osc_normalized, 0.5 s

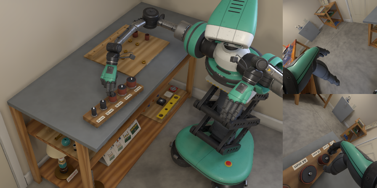R 580 -363 106, 1 -1 -100, 83 56 0, 51, tips 15 13 124, 24 80 125, 6 79 125, -10 42 59, -22 41 53. L 441 250 308, 0 0 -100, -100 0 0, 96, tips 15 12 123, 21 -106 124, 4 -106 125, -13 -107 122, -28 -104 102. Base. Camera 1440 750 1337, -52 -54 -67, -73 69 1

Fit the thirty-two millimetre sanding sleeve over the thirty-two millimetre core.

[-0.562, -0.426, 0.047, 0.002, -0.002, -0.241, -0.08, 0.000, 0.000, 0.000, 0.000, 0.000, 0.000, 0.000, 0.000, 0.000, 0.001, 0.000, 0.022, 0.002, -0.005, 0.024, 0.000, 0.000, 0.000, 0.000, 0.000, 0.000, -1.00, 0.000, 0.000, 0.000, 0.000, 0.000, 0.000, 0.000, 0.000, 0.000, 0.000, 0.000, 0.000, 0.000, 0.000, 0.000, 0.000, 0.000, 0.000]
